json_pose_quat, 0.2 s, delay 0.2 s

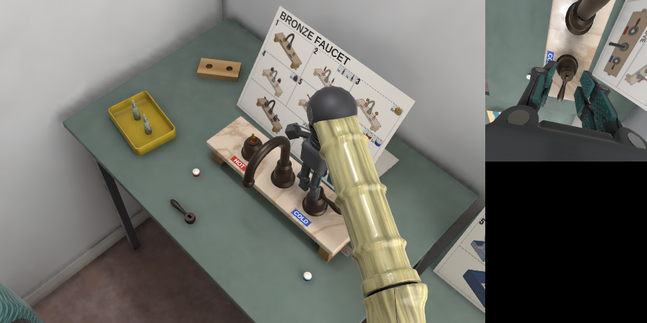R 604 -529 182, 0 0 -100, 85 -53 1, 42. Camera -13 -563 1129, 54 18 -82, 29 -96 -1
{"arm": {"position": [0.604, -0.529, 0.182], "rotation": [0.003, 0.875, 0.484, 0.001], "gripper": 0.042}}

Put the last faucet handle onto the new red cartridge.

{"arm": {"position": [0.559, -0.502, 0.183], "rotation": [0.002, 0.961, 0.278, 0.002]}}
